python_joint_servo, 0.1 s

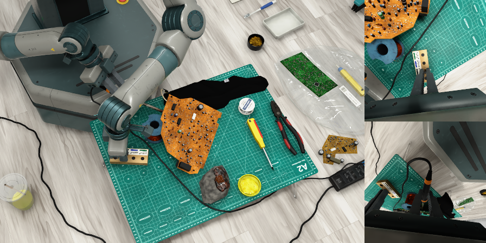R joints -8 18 -46 129 -2 -79 14, 358 -18 347, 44 31 -84, -58 81 0, 19. L joints 44 -3 -72 72 40 -91 -57, 525 -117 315, 0 0 -100, 83 -56 0, 9. Torso joints 379. Base. Camera 1090 -295 1584, -40 27 -88, 53 85 2
right.servo_j([-0.146, 0.310, -0.800, 2.249, -0.029, -1.370, 0.243])
right.gripper.move(0.019)
left.servo_j([0.768, -0.055, -1.259, 1.254, 0.706, -1.585, -0.993])
left.gripper.move(0.009)
torso.move(0.379)
base.move(0.000, 0.000, 0.000)

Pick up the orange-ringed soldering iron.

right.servo_j([-0.148, 0.309, -0.800, 2.248, -0.032, -1.369, 0.245])
right.gripper.move(0.000)
left.servo_j([0.764, -0.054, -1.262, 1.249, 0.702, -1.576, -0.996])
left.gripper.move(0.000)
